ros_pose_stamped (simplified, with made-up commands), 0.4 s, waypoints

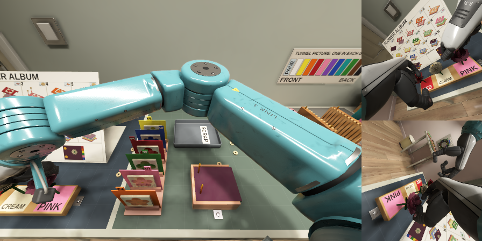R 514 188 103, 39 0 -92, 18 98 7, 9, tips 17 30 106, 18 64 108, 7 44 73. L 499 328 147, 1 0 -100, -98 22 0, 24, tips 16 -19 106, 17 -74 108, 6 -43 74. Base. Head -28 40. Camera 220 -40 404, 68 -36 -64, -47 -88 0
right_pose: {position: {x: 0.5135, y: 0.1884, z: 0.1026}, orientation: {x: 0.094, y: 0.976, z: 0.018, w: 0.196}}
right_gripper: {position: 0.0093}
right_thumb: {thumb_x: 0.0173, thumb_y: 0.0297, thumb_z: 0.1063}
right_index: {index_x: 0.0177, index_y: 0.0643, index_z: 0.1077}
right_middle: {middle_x: 0.0066, middle_y: 0.0437, middle_z: 0.0731}
left_pose: {position: {x: 0.4990, y: 0.3285, z: 0.1473}, orientation: {x: -0.624, y: 0.782, z: -0.001, w: 0.003}}
left_gripper: {position: 0.0243}
left_thumb: {thumb_x: 0.0163, thumb_y: -0.0194, thumb_z: 0.1064}
left_index: {index_x: 0.0169, index_y: -0.0741, index_z: 0.1081}
left_middle: {middle_x: 0.0064, middle_y: -0.0433, middle_z: 0.0738}
base: {forward: 0.0000, left: 0.0000, turn_left: 0.000}
head: {pan: -0.489, tilt: 0.698}

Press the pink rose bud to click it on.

right_pose: {position: {x: 0.5127, y: 0.1973, z: 0.1133}, orientation: {x: 0.092, y: 0.988, z: 0.013, w: 0.126}}
right_gripper: {position: 0.0102}
right_thumb: {thumb_x: 0.0173, thumb_y: 0.0294, thumb_z: 0.1065}
right_index: {index_x: 0.0181, index_y: 0.0643, index_z: 0.1077}
right_middle: {middle_x: 0.0066, middle_y: 0.0438, middle_z: 0.0728}
left_pose: {position: {x: 0.4989, y: 0.3283, z: 0.1474}, orientation: {x: -0.621, y: 0.783, z: 0.000, w: 0.000}}
left_gripper: {position: 0.0236}
left_thumb: {thumb_x: 0.0163, thumb_y: -0.0189, thumb_z: 0.1069}
left_index: {index_x: 0.0169, index_y: -0.0742, index_z: 0.1081}
left_middle: {middle_x: 0.0064, middle_y: -0.0435, middle_z: 0.0741}
base: {forward: 0.0000, left: 0.0001, turn_left: 0.000}
